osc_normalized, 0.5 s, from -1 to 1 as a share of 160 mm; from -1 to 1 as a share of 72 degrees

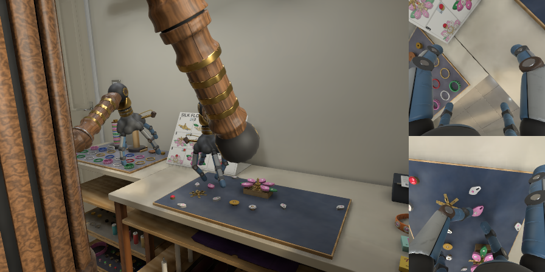R 612 -11 62, 0 -1 -100, 77 -63 0, 31, tips 0 -25 179, 144 0 160, 0 26 179, -144 0 159. L 582 355 144, 34 0 -94, 0 -100 0, 195, tips 0 110 179, 110 0 179, 0 -110 179, -110 0 179. Base. Camera -298 -603 470, 81 55 -21, 55 -83 -4

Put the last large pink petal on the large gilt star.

[0.000, -0.002, -0.020, 0.000, 0.000, 0.000, 0.68, 0.000, 0.000, 0.000, 0.000, 0.000, 0.000, 0.000, 0.000, 0.000, 0.000, 0.000, 0.000, -0.001, -0.002, 0.001, 0.000, 0.000, 0.000, -1.00, 0.000, 0.000, 0.000, 0.000, 0.000, 0.000, 0.000, 0.000, 0.000, 0.000, 0.000, 0.000, 0.000, 0.000, 0.000]
